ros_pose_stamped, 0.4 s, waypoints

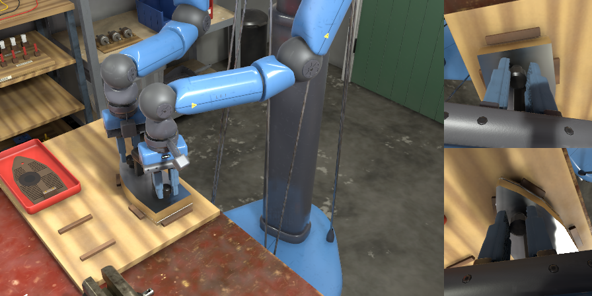R 413 -176 867, 0 0 -100, -80 60 0, 23. L 466 -23 866, 0 0 -100, 80 -60 0, 23. Base. Camera 1129 570 1623, -67 -45 -59, -55 84 -1
right_pose: {position: {x: 0.4128, y: -0.1763, z: 0.8672}, orientation: {x: -0.450, y: 0.893, z: -0.002, w: 0.002}}
right_gripper: {position: 0.0234}
left_pose: {position: {x: 0.4658, y: -0.0232, z: 0.8660}, orientation: {x: -0.894, y: -0.448, z: -0.002, w: 0.000}}
left_gripper: {position: 0.0230}
base: {forward: 0.0000, left: 0.0000, turn_left: 0.000}

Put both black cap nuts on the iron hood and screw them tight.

right_pose: {position: {x: 0.4105, y: -0.1734, z: 0.8668}, orientation: {x: -0.257, y: 0.966, z: -0.002, w: 0.001}}
right_gripper: {position: 0.0152}
left_pose: {position: {x: 0.4683, y: -0.0260, z: 0.8657}, orientation: {x: -0.967, y: -0.257, z: -0.002, w: 0.000}}
left_gripper: {position: 0.0148}
base: {forward: 0.0001, left: -0.0002, turn_left: 0.000}
